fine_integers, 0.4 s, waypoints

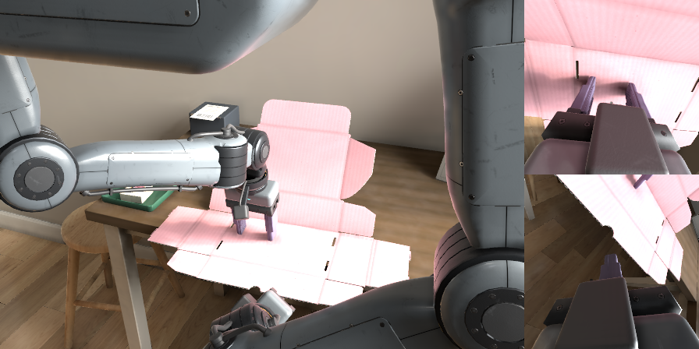R 204 -54 708, 80 10 -59, 55 -51 66, 0. L 388 45 737, 20 0 -98, 0 -100 0, 57. Base. Camera -336 -243 1289, 82 31 -48, 35 -94 -1
20369,-5366,70834,21610,12942,11598,0,38790,4520,73717,31241,-56,3118,5670,0,0,0

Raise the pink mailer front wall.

23502,-5939,69937,21223,13089,12047,31,38752,4526,72943,31155,-150,3240,5640,0,25,-1
